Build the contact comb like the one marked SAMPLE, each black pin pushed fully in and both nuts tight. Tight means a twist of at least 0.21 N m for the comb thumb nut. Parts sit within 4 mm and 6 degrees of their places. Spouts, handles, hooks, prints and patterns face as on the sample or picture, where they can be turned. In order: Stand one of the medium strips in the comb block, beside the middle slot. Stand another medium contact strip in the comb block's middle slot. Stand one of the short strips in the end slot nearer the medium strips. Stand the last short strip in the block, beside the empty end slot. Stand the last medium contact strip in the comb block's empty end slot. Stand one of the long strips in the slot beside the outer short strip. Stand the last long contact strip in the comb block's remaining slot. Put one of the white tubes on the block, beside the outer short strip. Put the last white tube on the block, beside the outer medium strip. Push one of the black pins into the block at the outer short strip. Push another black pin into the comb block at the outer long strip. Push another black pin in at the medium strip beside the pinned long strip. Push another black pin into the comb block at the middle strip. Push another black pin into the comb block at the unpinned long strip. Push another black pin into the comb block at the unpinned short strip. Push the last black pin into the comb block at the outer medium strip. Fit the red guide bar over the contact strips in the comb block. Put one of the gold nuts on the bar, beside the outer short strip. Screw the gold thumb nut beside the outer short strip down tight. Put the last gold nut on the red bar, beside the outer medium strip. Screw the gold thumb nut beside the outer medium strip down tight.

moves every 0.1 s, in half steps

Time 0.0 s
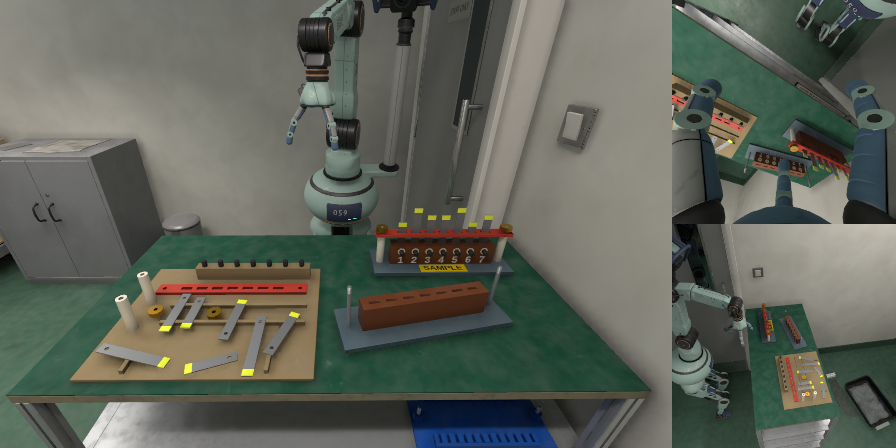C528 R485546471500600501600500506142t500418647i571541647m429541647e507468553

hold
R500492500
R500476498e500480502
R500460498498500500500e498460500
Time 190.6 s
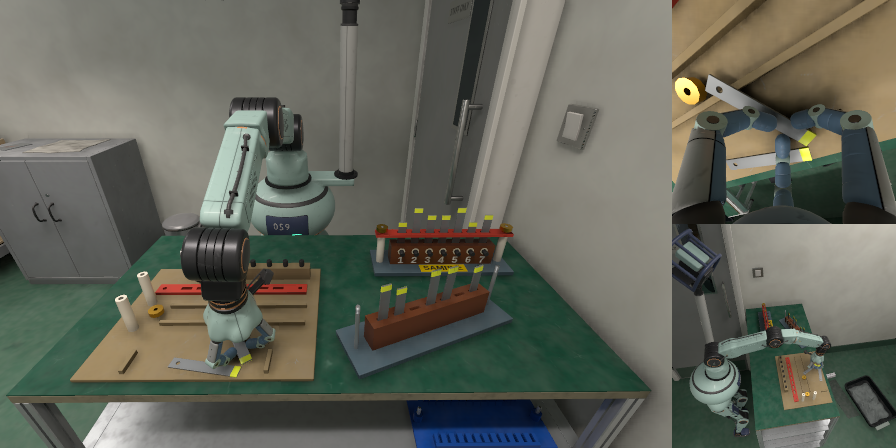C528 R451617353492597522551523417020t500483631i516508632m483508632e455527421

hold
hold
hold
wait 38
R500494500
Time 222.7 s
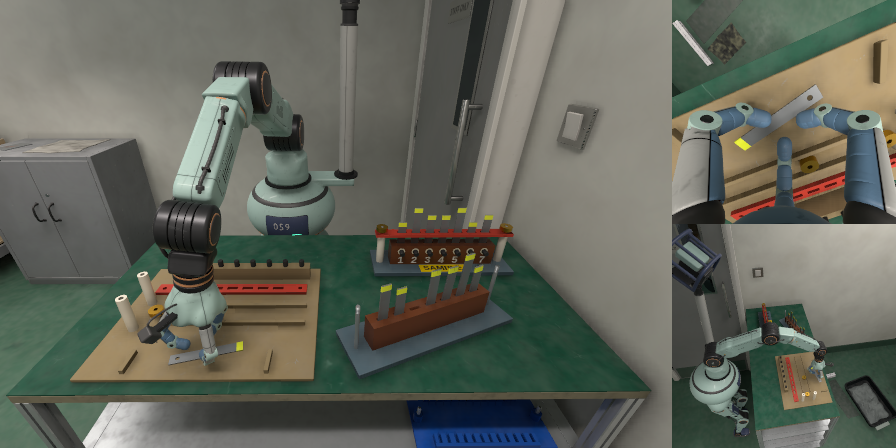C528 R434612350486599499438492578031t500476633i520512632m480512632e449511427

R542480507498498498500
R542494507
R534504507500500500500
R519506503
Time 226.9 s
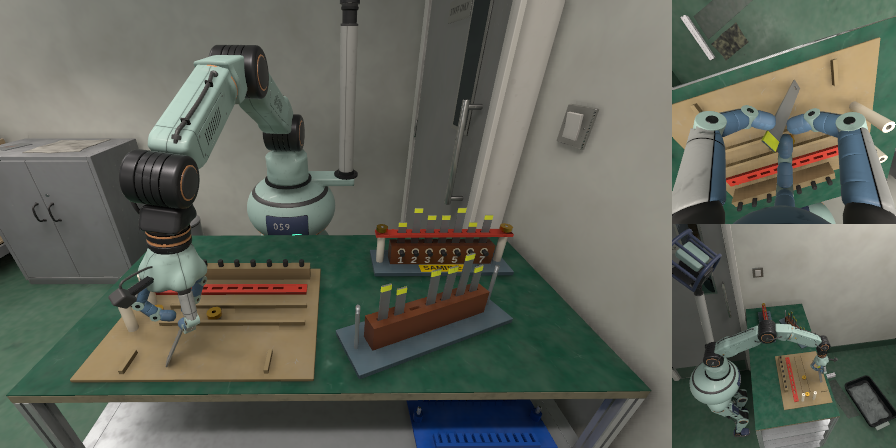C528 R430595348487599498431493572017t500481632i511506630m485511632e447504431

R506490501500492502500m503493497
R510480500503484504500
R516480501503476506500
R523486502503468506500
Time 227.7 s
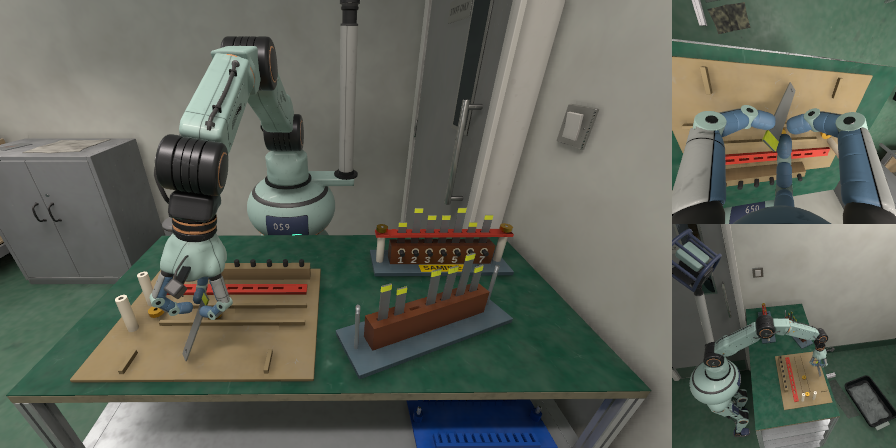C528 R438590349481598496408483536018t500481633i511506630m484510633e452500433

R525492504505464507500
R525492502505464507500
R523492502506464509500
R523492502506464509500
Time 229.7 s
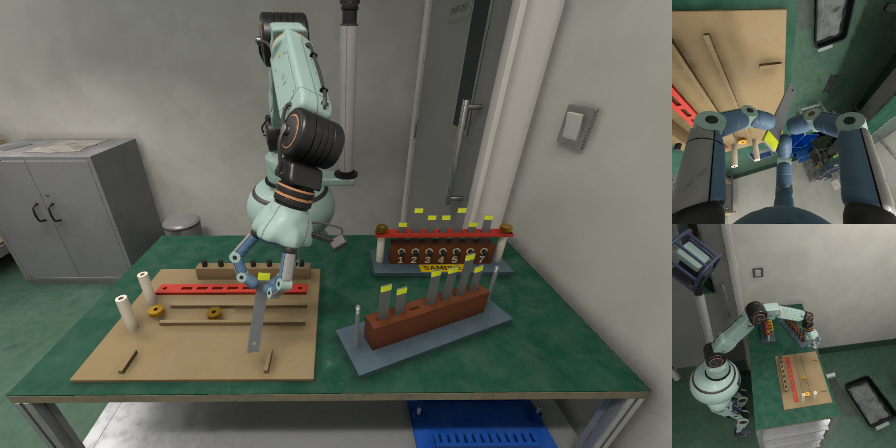C528 R467580349467591473455460420018t500481633i511506630m484510633e469489443

R536494498506464509500
R534492498503464508500
R534492498503462508500
R535492500504462510500
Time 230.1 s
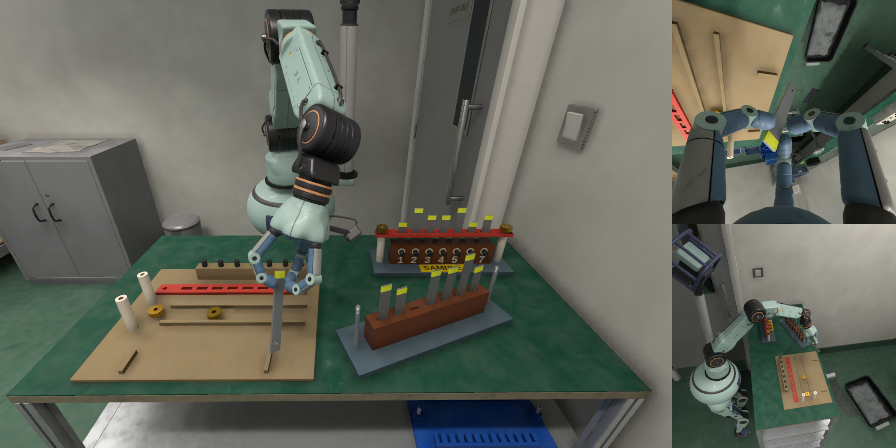C528 R476578348470589467485461409018t500481633i511506630m484510633e472487445

R535492500504464510500
R532492499504466510500
R532492497504464510500
R532490499504464510500
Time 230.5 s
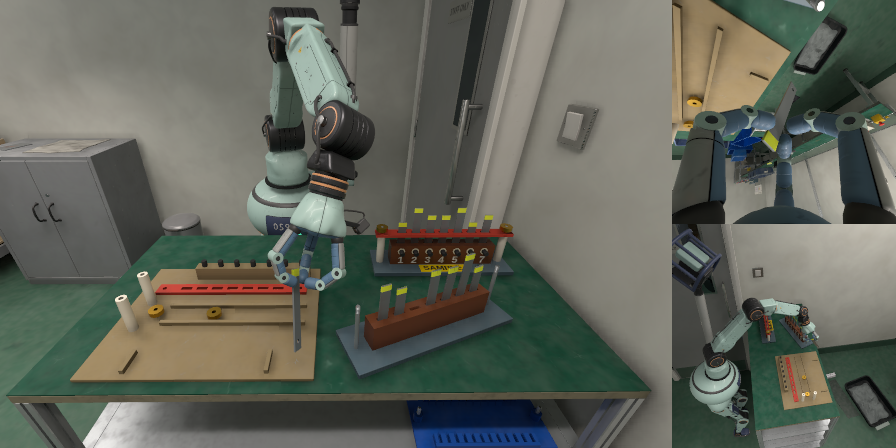C528 R483576348473588462513464408018t500481633i511506630m484510633e474486447

R530490499502464510500
R530488499502464510500
R528488499502464510500
R526488498502464510500
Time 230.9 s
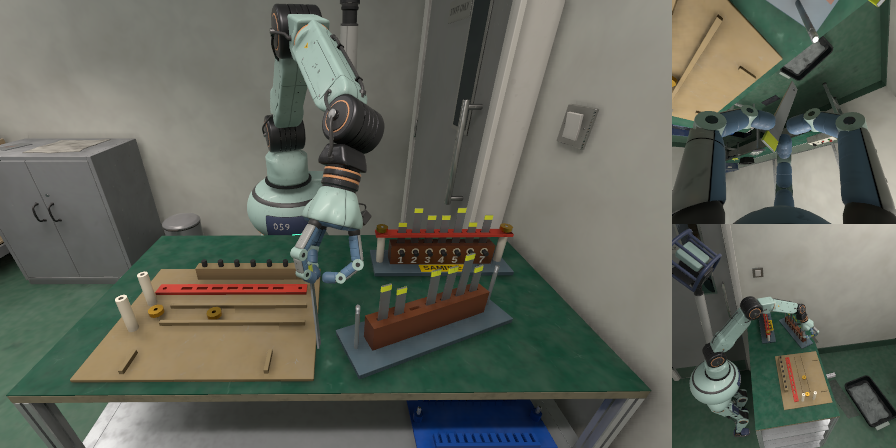C528 R490574347478587456541467415018t500481633i511506630m484510633e475484449

R526490498502464510500
R526488498502464510500
R526488500500464512500
R528490499500464512500
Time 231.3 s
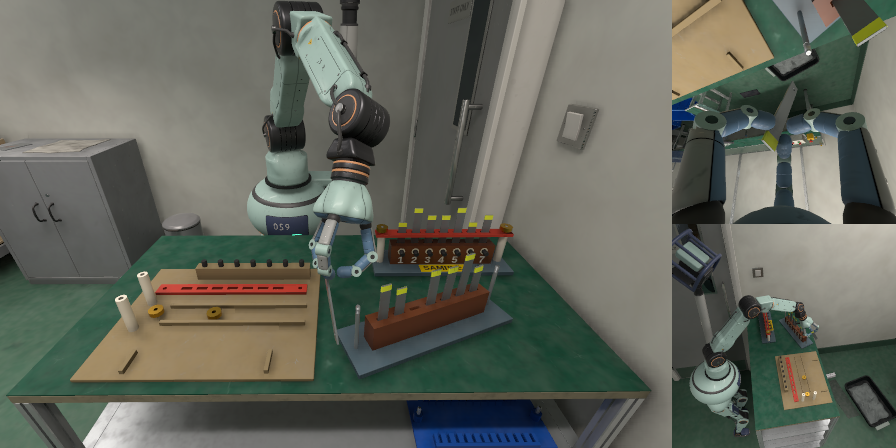C528 R496571347483586451565473429018t500481633i511506630m484510633e476483451

R530492499502464510500
R531494501501466508500
R533496503499466508500
R535498504500464510500
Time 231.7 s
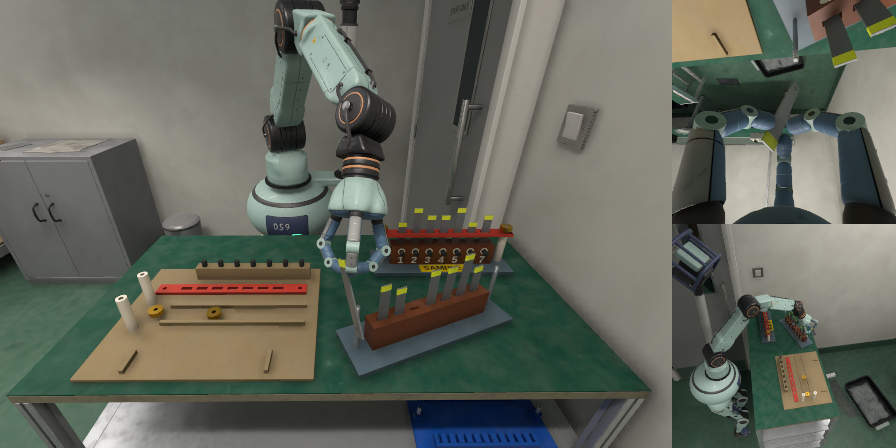C528 R502570347490585449581478446018t500481633i511506630m484510633e477482452

R541500503500462510500
R543504505499464508500
R546508507499464506500
R548510510499464506500
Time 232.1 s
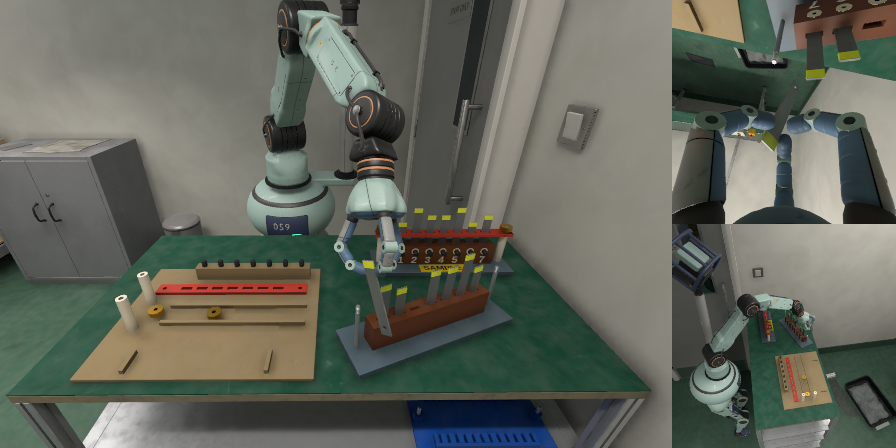C528 R513572348500585447596484475018t500481633i511506630m484510633e479482452

R551510512499464508500
R551512512499464508500
R549512516501464508500
R543510517499464508500
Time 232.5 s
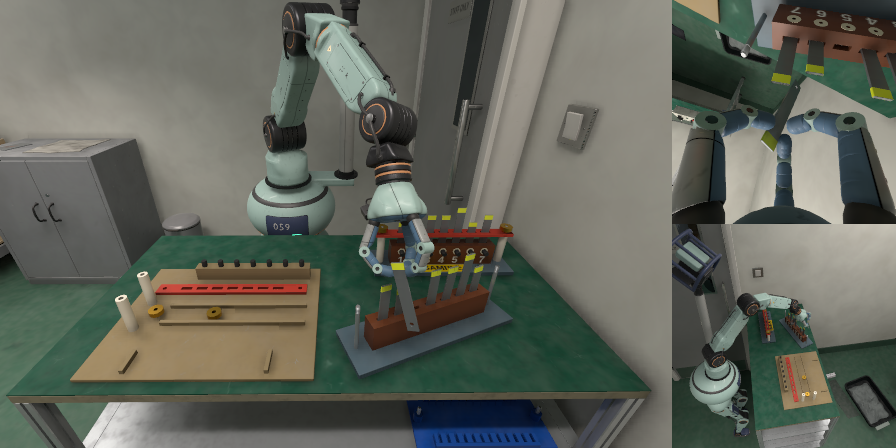C528 R524574351509585448600491502018t500481633i511506630m484510633e482483453

R539506518500464510500
R536504520500464512500
R528500520500466512500
R521496519500468512500
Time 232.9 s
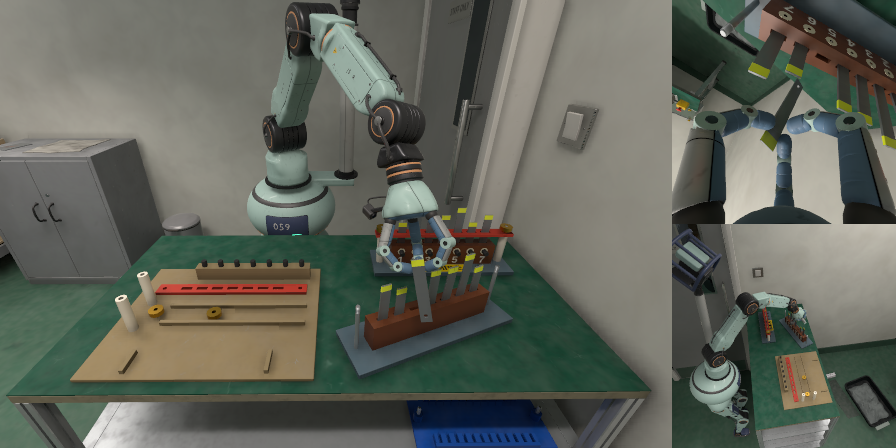C528 R531575355514586451597499525018t500481633i511506630m484510633e483483453

R512496512501480508500
hold
hold
R500500500500500500500
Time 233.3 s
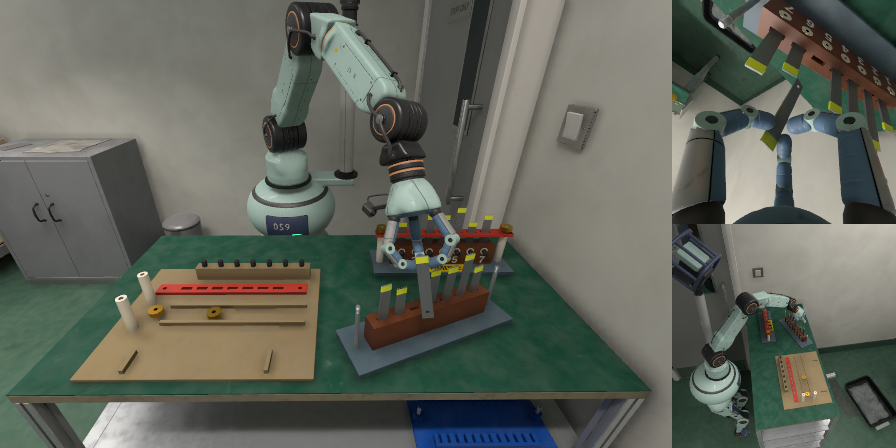C528 R533575357515587453594502534018t500481633i511506630m484510633e484483454

R500500502500496502500
R504496510499486508500
R507492517500474512500
R508488521501466516500
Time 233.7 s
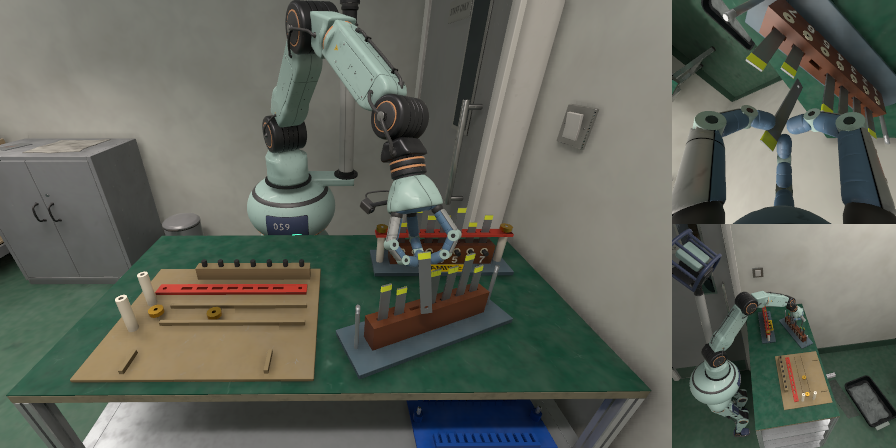C528 R534573359516588455588508547018t500481633i511506630m484510633e484482455

R506488521501466516500
R503490520502468514500
R499494520502470514500
R499506516502474512500
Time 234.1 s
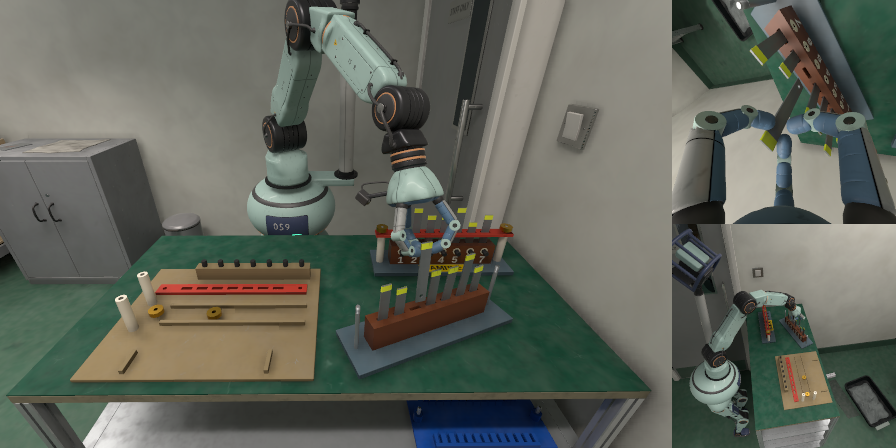C528 R534572364516590460573516567018t500481633i511506630m484510633e483480457

R498514512502482510500
R499512506501490506500
hold
hold
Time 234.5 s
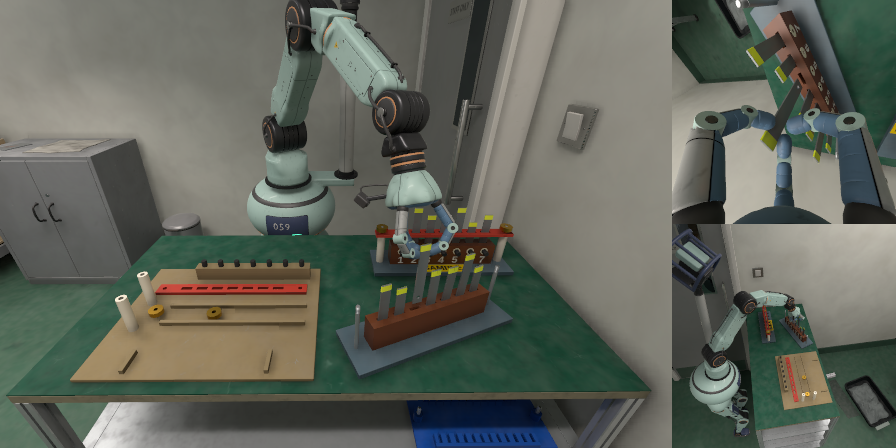C528 R534574365516591462568518571018t500481633i511506630m484510633e483481456

hold
R498512502498494498500
R496520503496488499500
R496514503
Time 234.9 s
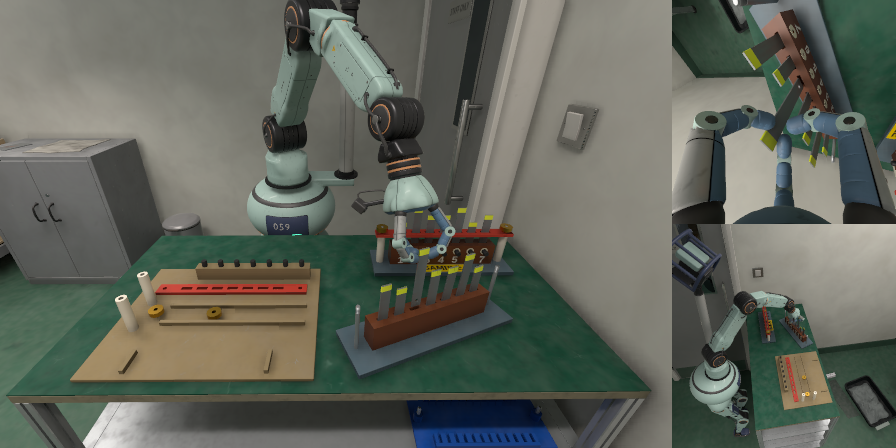C528 R534577366518590461564519574018t500481633i511506630m484510633e483481456

hold
hold
hold
R502502500
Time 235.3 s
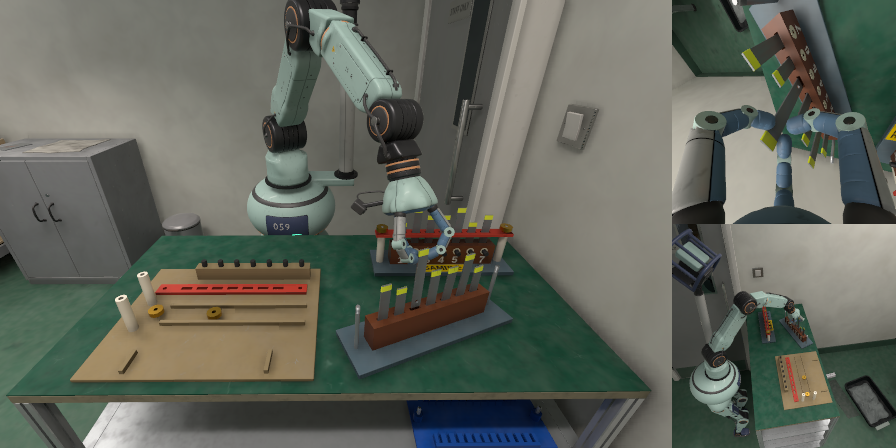C528 R534577366518590461564519575018t500481633i511506630m484510633e483480456

R502504500500498502500
R502506500
R502508500
R500508500
